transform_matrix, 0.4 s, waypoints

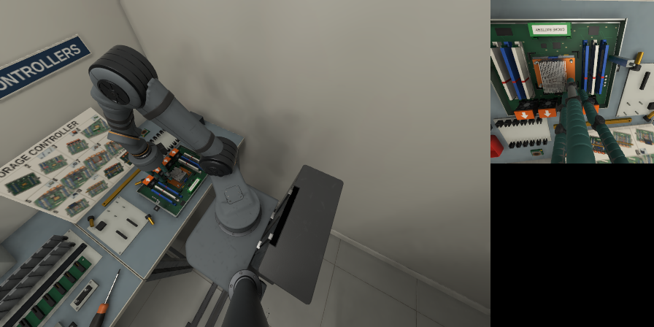R 459 -1 68, 0 0 -100, -66 75 0, 30. Base. Camera -27 110 751, 25 -44 -86, -87 -49 0
matrix: -0.749 -0.662 0.000 0.459 -0.662 0.749 0.001 -0.001 -0.001 0.001 -1.000 0.068; gripper: 0.030
base: 0.000 0.000 0.000

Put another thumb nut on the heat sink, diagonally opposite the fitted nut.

matrix: -0.688 -0.725 -0.036 0.458 -0.725 0.688 0.010 0.009 0.017 0.033 -0.999 0.086; gripper: 0.039
